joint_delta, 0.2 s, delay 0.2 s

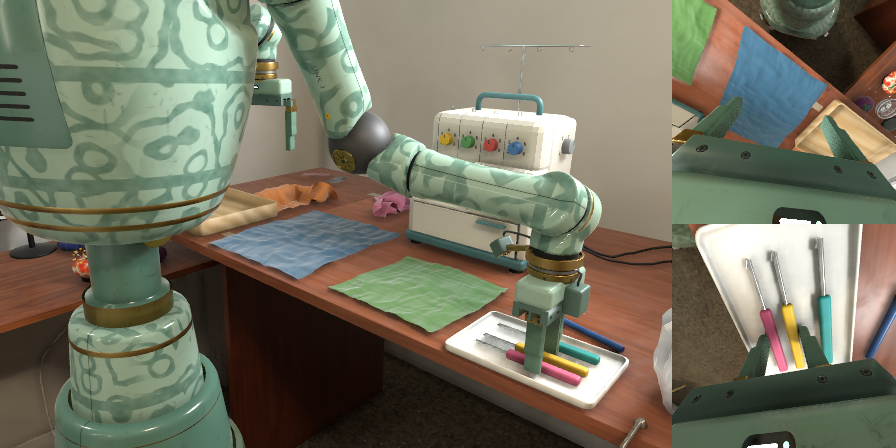R joints 31 5 103 85 121 100 -20, 131 -581 19, 0 -1 -100, 92 -39 0, 42. L joints 84 8 -100 96 108 -95 118, 375 -28 236, 0 0 -100, 2 100 0, 110. Torso joints 439. Base. Camera -581 -559 416, 89 35 -31, 37 -93 0

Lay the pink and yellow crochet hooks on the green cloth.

R499500502500505499499494
